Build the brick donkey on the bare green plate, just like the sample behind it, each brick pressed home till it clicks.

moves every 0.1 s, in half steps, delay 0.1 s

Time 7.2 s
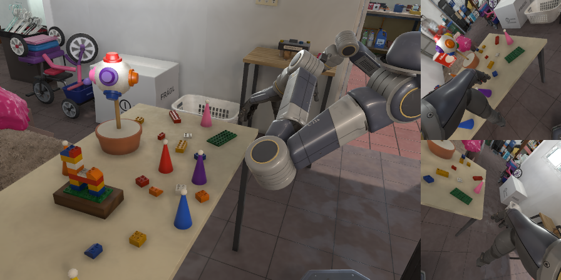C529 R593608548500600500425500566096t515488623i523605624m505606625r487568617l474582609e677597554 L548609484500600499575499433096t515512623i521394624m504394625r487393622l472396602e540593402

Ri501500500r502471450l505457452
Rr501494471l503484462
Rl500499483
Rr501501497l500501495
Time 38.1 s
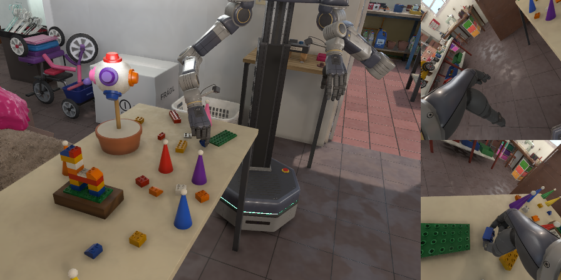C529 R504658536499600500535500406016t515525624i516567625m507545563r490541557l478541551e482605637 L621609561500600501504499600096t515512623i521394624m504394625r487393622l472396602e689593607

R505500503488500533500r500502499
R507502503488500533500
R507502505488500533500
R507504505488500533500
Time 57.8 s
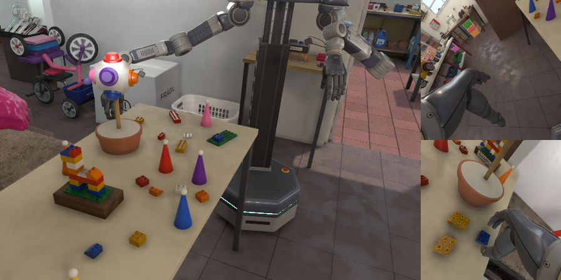C529 R408656575501600500473500404049t515514624i524578625m506579625r490540566l479539560e471593649 L621609561500600501504499600096t515512623i521394624m504394625r487393622l472396602e689593607

R502518502t500504500i500495500m500495500
R502508502498500502500t500504500i500495500
Rt500504500i500495500m500496500
Rt500504500i500495500m500496500
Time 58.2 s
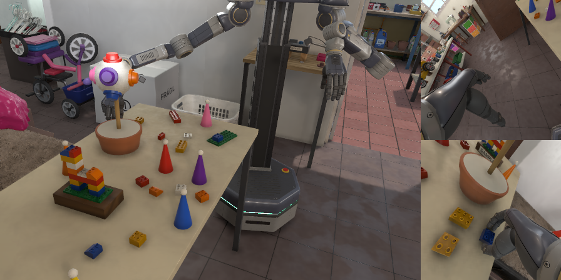C529 R408660575500600500473500404039t515519624i524572625m506574625r490540566l479539560e471594648 L621609561500600501504499600096t515512623i521394624m504394625r487393622l472396602e689593607

Rt500504500i500495500m500496500
Rt500504500i500495500m500496500
Rt500505500i500495500m500496500
Rt499500500i499500500m500496500
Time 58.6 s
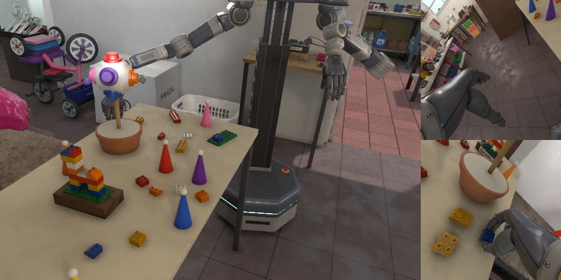C529 R408660575500600500473499404030t515523625i524567626m506568625r490540566l479539560e471594648 L621609561500600501504499600096t515512623i521394624m504394625r487393622l472396602e689593607

Rm500496500
Rt500506499i499496499m500499499
Rt501516496i499492498m500496498r500500497l500500498
Rt502523494i499489497m500493497
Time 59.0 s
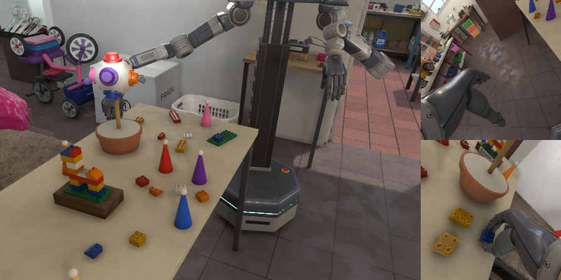C529 R408660575500600500473499404029t515523625i523566625m506567625r490540566l479539560e471594648 L621609561500600501504499600096t515512623i521394624m504394625r487393622l472396602e689593607

R502496502t503523494i499489497m500491497r500500497l501500497
R502486502i499488497r500500497
R506472501m500490497r500500497l501501497e490488514
R522460500500494500500r500500497e493490528
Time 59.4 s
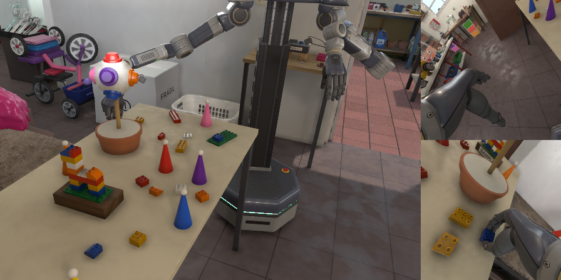C529 R408657575500600500473500404026t515525624i524566626m506567625r490540562l479540556e471593650 L621609561500600501504499600096t515512623i521394624m504394625r487393622l472396602e689593607

R544454498500488500500r500500497l500500498
R570460494500482500500r500500497l500500498
R590472492500476500500
R598484493500472500500r500501498l500501498
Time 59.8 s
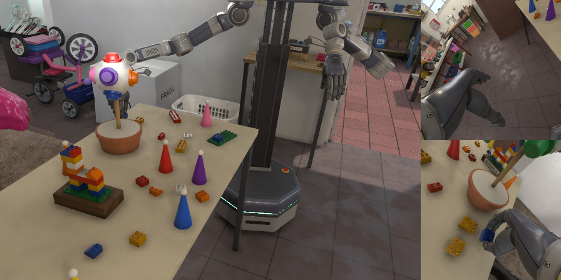C529 R420650573499600500484500401026t515525624i524566626m507567625r490540559l479540554e473596659 L621609561500600501504499600096t515512623i521394624m504394625r487393622l472396602e689593607

R600490490500472498500e515516526
R602494490502472498500
R602496492502472500500r499501499l500501499
R600496492500472500500
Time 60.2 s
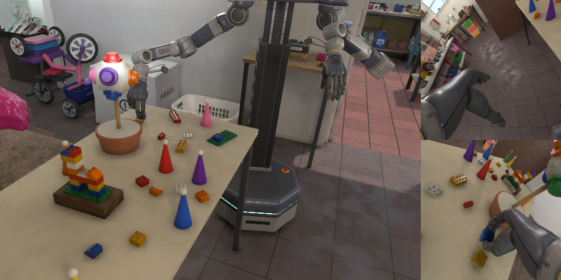C529 R442648571499600500505500400026t515525624i524566626m507567625r491541557l479541552e476600664 L621609561500600501504499600096t515512623i521394624m504394625r487393622l472396602e689593607

R600496490500472498500e514514508
R600496490500472498500r500501499e509510504
R600496490500472500500e510512500
R600498492500472500500e509512496
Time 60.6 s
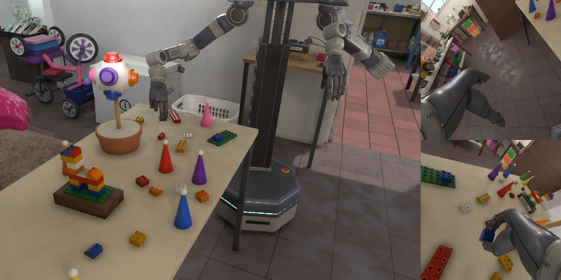C529 R467647568499600500529500404026t515525624i524566626m507567625r490542556l478542551e479603666 L621609561500600501504499600096t515512623i521394624m504394625r487393622l472396602e689593607

R600498492500472498500e507510493
R600496490500474498500e506508487
R600496490500474500500e503508481
R600496492500472500500e502506477
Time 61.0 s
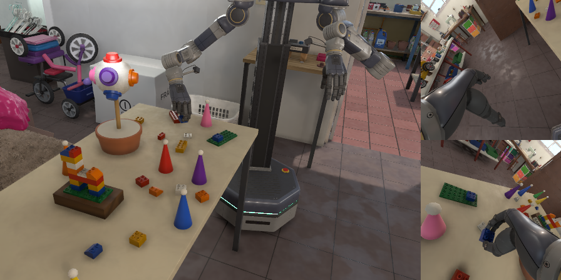C529 R489647566499600500548500412026t515525624i524566626m507567625r490542556l478542551e481605663 L621609561500600501504499600096t515512623i521394624m504394625r487393622l472396602e689593607

R600498492500472498500e501506471
R600498490500472498500
R598500491500472500500t504521494i498488496
R594506491500474500500
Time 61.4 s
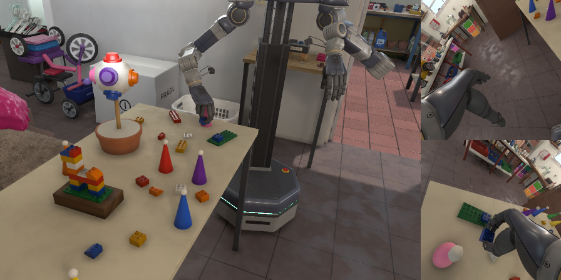C529 R508647564500600500564500423026t515525624i524566626m507567625r490542556l478542551e481607656 L621609561500600501504499600096t515512623i521394624m504394625r487393622l472396602e689593607

R586512493500478500500
R568518496500480498500
R550524497500484498500e506504477
R526524499
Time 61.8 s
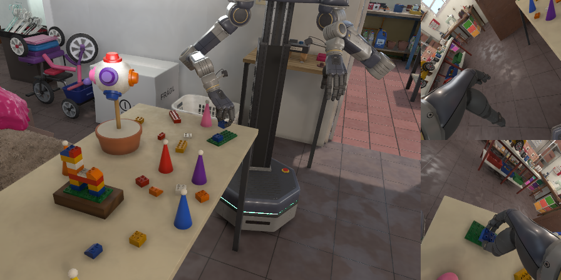C529 R525650562500600500576500435026t517525624i524566625m507566625r490542556l478542551e483609649 L621609561500600501504499600096t515512623i521394624m504394625r487393622l472396602e689593607

R508522501
R500518502
R500510502
R500504502
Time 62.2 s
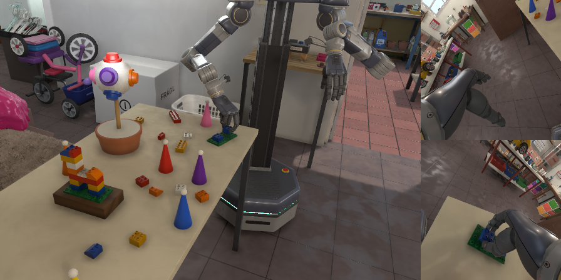C529 R528655562500600500577500436026t517525624i524566625m507566625r490542556l478542551e484610650 L621609561500600501504499600096t515512623i521394624m504394625r487393622l472396602e689593607

Rt501522494
hold
hold
hold
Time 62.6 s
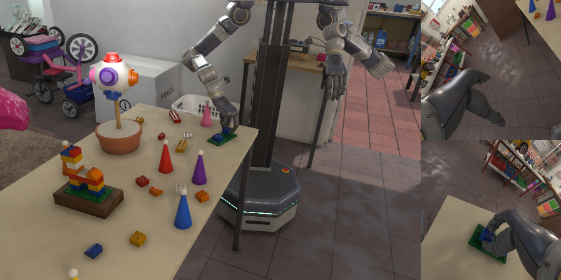C529 R528655562500600500577500436026t516525625i524566625m507566625r490542556l478542551e484610650 L621609561500600501504499600096t515512623i521394624m504394625r487393622l472396602e689593607

hold
R498500500
hold
R500500502
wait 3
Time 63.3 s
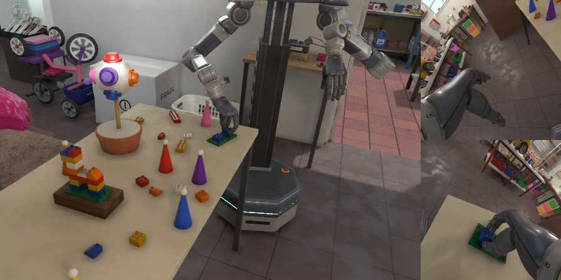C529 R527656562500600500577500436026t516525625i524566625m507566625r490542556l478542551e484610650 L621609561500600501504499600096t515512623i521394624m504394625r487393622l472396602e689593607

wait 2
R500504502498502500500
R500508502498504500500
R501506504
R500504502
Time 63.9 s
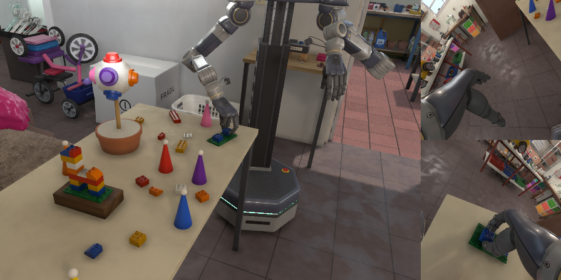C529 R527657562500600499576499435026t516525625i524566625m507566625r490542556l478542551e485611651 L621609561500600501504499600096t515512623i521394624m504394625r487393622l472396602e689593607

R502502502
hold
R501500504
R499502506
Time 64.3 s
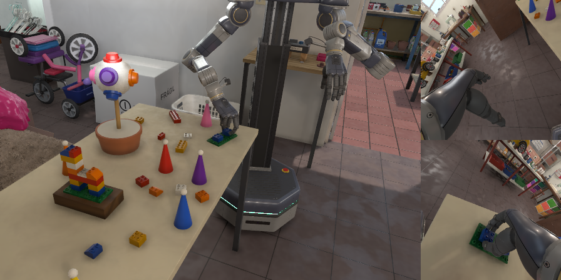C529 R528657562500600499576499435026t516525625i524566625m507566625r490542556l478542551e485611651 L621609561500600501504499600096t515512623i521394624m504394625r487393622l472396602e689593607

R501506504
R500510500
R500514500
R500518500
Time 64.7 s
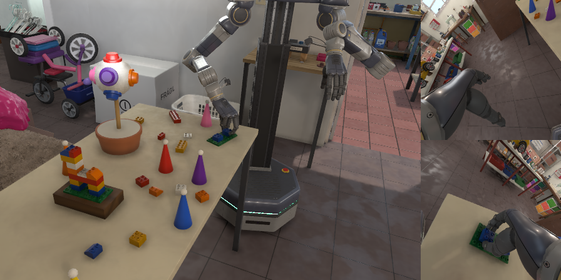C529 R528659562500600499576499435026t516524625i524565625m507566625r490542556l478542551e486611651 L621609561500600501504499600096t515512623i521394624m504394625r487393622l472396602e689593607

hold
hold
R498506500t501517496i499492498m499494498
R498502500t500506499i500497499m500498499
R500500500t500499500i500501500m500501500
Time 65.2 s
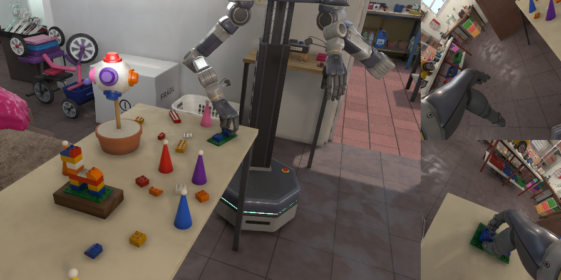C529 R528658562500600499576499435027t516524625i524566625m506566625r490542556l478542551e486611651 L621609561500600501504499600096t515512623i521394624m504394625r487393622l472396602e689593607

Rt500498500i500502500m500502500
R498500502t500497500i500503500m500503500
R498496502t500496500i500504500m500504500
R500484502t500489499i500513500m500512500r500500503l500499501
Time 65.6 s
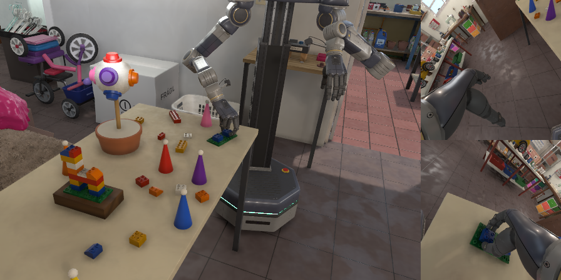C529 R527658562500600499576500435033t516521625i524569625m506569625r490542556l478542551e486611651 L621609561500600501504499600096t515512623i521394624m504394625r487393622l472396602e689593607

R498474502500502500500i500513500m500513500r500499504l501498505
R488466502500508500500t499493500r500500505l500499504
R478464500498516500500r500499504l500499503
R467468500500526500500r500500504l500500502
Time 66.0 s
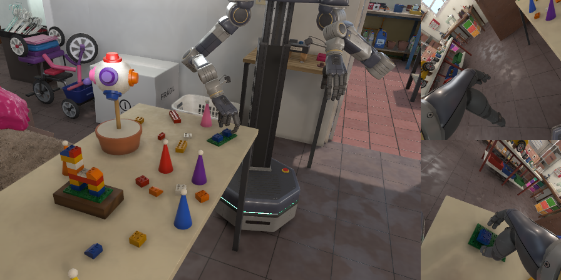C529 R525653562500600499573499432055t515511624i524581625m507582625r490542561l478540555e485610652 L621609561500600501504499600096t515512623i521394624m504394625r487393622l472396602e689593607

R460476501500532500500r500500502e498498521
R455482500500536500500r500500502l500500502e500500524
R453486500500536500500r500500502
R453488500500536500500l500500502
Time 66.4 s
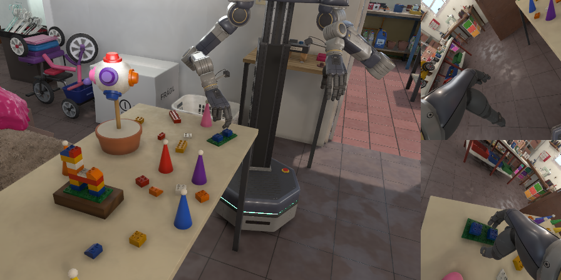C529 R516648561500600499554499416056t515511625i524582625m507582625r490541564l478540557e485611658 L621609561500600501504499600096t515512623i521394624m504394625r487393622l472396602e689593607

R453490500500536500500r500499501
R453492500500538500500r500499501l501500501
R453494500500536500500
R453496500498536500500l501499501
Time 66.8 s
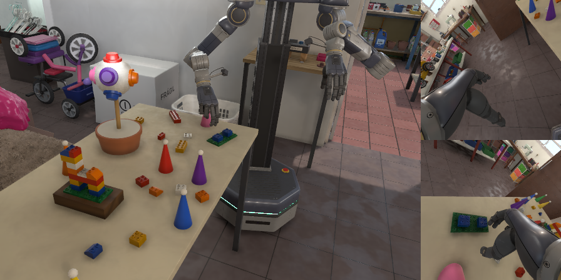C529 R506646561500600499528499404056t515511625i524582625m507582625r490541565l478540559e488613661 L621609561500600501504499600096t515512623i521394624m504394625r487393622l472396602e689593607

R451496501498536500500
R451496501500536500500
R452496503500536502500
R452496503500536502500e506506501
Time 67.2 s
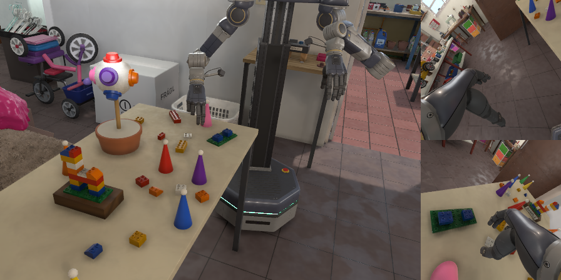C529 R493645561500600499497499400056t515511625i524582625m506582625r490540566l479539560e492615663 L621609561500600501504499600096t515512623i521394624m504394625r487393622l472396602e689593607

R454496504500536500500e506504499
R452496506500538500500e509506496
R453496508500538500500
R453496510500536500500
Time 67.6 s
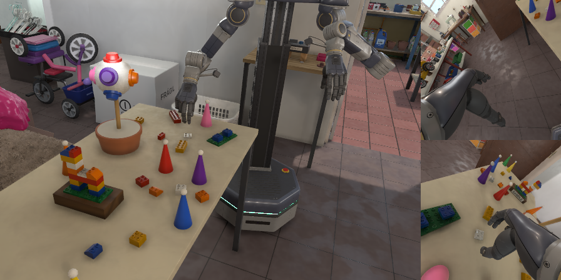C529 R483645562500600499468499405056t515511625i524582625m506582625r490540566l479539560e494617662 L621609561500600501504499600096t515512623i521394624m504394625r487393622l472396602e689593607

R453496510500536500500
R453496510500536502500
R453496512500536502500
R456496514500536500500
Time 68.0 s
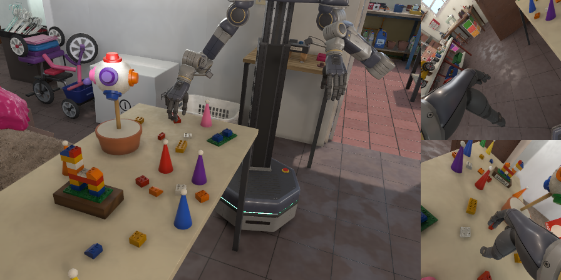C529 R472644564499600499443499418056t515511625i524582625m506582625r490540566l479539560e496618661 L621609561500600501504499600096t515512623i521394624m504394625r487393622l472396602e689593607

R454496516500536500500e494498491
R454496516500536500500e490496492
R455494518500536500500e492496489
R457494520500536500500e494498489
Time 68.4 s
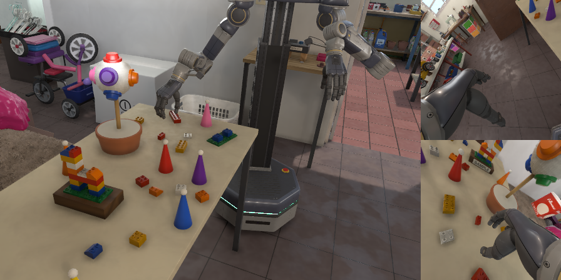C529 R463643567500600499425499434056t515511625i524582625m506582625r490540566l479539560e495618659 L621609561500600501504499600096t515512623i521394624m504394625r487393622l472396602e689593607

R457496520500536502500e494496487
R457496520500536502500e491496485
R457496522500538500500e489494486
R458496524500536500500
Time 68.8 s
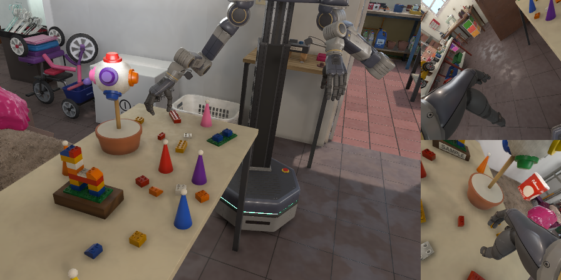C529 R453643572499600499409499458056t515511625i524582625m506582625r490540566l479539560e493617656 L621609561500600501504499600096t515512623i521394624m504394625r487393622l472396602e689593607

R456496524500536500500
R457498522500536500500
R457500522500536500500
R457502522500536500500
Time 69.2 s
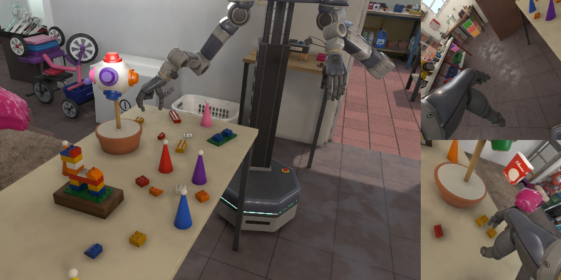C529 R443643576500600499401500484056t515511625i524582625m506582625r490540566l479539560e491615653 L621609561500600501504499600096t515512623i521394624m504394625r487393622l472396602e689593607

R460504523500536500500
R461506521500534500500e483486483
R465508518500532500500e483486483
R473512517500528502500e489490484
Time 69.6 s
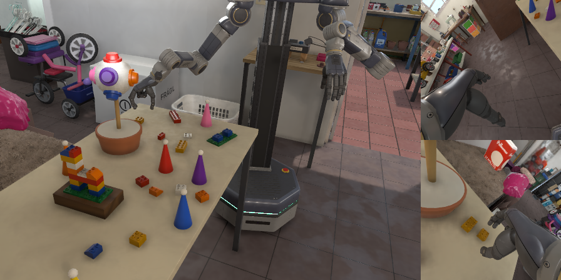C529 R434644581500600499401500512056t515511625i524582625m506582625r490540566l479539560e487613649 L621609561500600501504499600096t515512623i521394624m504394625r487393622l472396602e689593607

R480516512502520502500
R489520508500510500500
R497520505
R501516504
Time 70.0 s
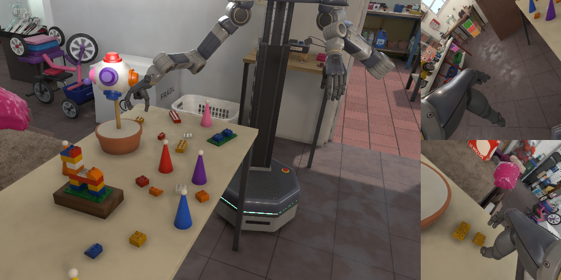C529 R430648583500600500403500524056t515511625i524582625m506582625r490540566l479539560e487613648 L621609561500600501504499600096t515512623i521394624m504394625r487393622l472396602e689593607

R502510502
R502506502
hold
hold
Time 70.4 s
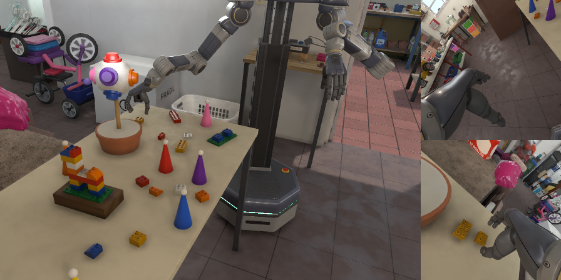C529 R430651583500600500403500524056t515511625i524582625m506582625r490540566l479539560e488613648 L621609561500600501504499600096t515512623i521394624m504394625r487393622l472396602e689593607

hold
R500518502t500505500i500495501m500495501
R500538502i500495501
R502540502i500495500
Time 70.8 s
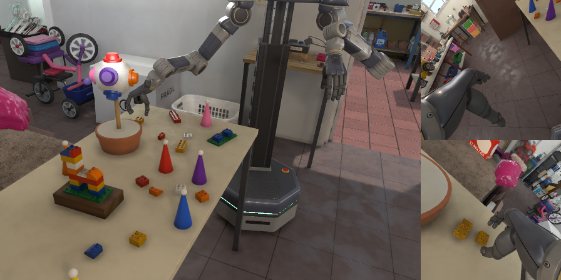C529 R430655583500600500403500524049t515514625i524578626m506579626r490540566l479539560e489614648 L621609561500600501504499600096t515512623i521394624m504394625r487393622l472396602e689593607

R502532502t500504500i499494500m500495500
R500518502t500504500i500493500m500494500
R500508502t500504500i500494500m500494500
Rt500504500i500493500m500494500
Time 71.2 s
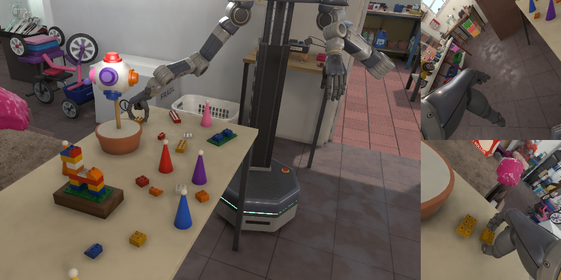C529 R430660583500600500403500524038t515518625i524571626m506572626r490540566l479539560e491615648 L621609561500600501504499600096t515512623i521394624m504394625r487393622l472396602e689593607

Rt500505500i500493500m500494500
Rt500505500i500493500m500494500
Rt500505500i500493500m500494500
Rt500500499i500498499m500494499
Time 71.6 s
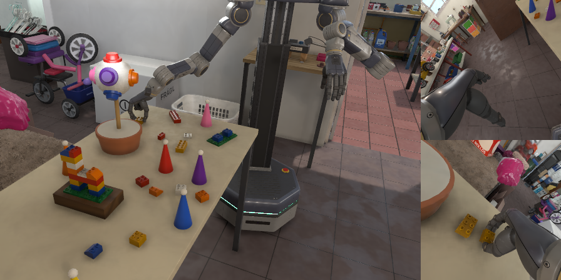C529 R430660583500600500403500524029t515521625i524564626m507566626r490540566l479539560e491615648 L621609561500600501504499600096t515512623i521394624m504394625r487393622l472396602e689593607

Rt500507499i499495499m500497499
Rt501516496i499493497m500495497r500500498l500500498
Rt502525494i498490497m499493497r500500497
Rt502525493i498489496m499491496l501500497
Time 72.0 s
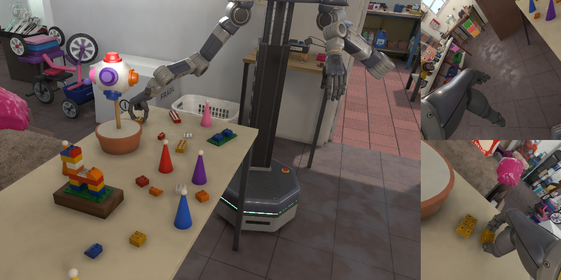C529 R430660583500600500403500524026t515523624i524564626m506565625r490540564l479539558e491615648 L621609561500600501504499600096t515512623i521394624m504394625r487393622l472396602e689593607

Ri498488496m499490496r500500497l501501497
Ri498487496r500500497
R502486500l500500498
R506470499t503523494r500500497l500500498
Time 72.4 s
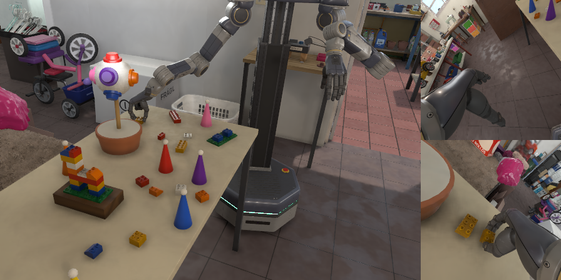C529 R430659583500600500403500524026t515523624i524564626m506565625r490540561l479540555e491615648 L621609561500600501504499600096t515512623i521394624m504394625r487393622l472396602e689593607

R521458494500494500500e492494503
R542452486500484500500r500501497l500501498
R569458476500474500500
R590468468500466500500
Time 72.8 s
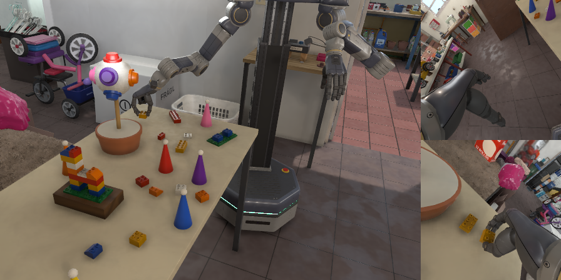C529 R439650579500600500401500513026t515523624i524564626m506565625r490541558l479540553e491616650 L621609561500600501504499600096t515512623i521394624m504394625r487393622l472396602e689593607

R599478464502464500500r499501498l500501498e519514505
R599484464502464500500e517512503
R599490464500464500500e518512499
R601492464500464498500e518510497
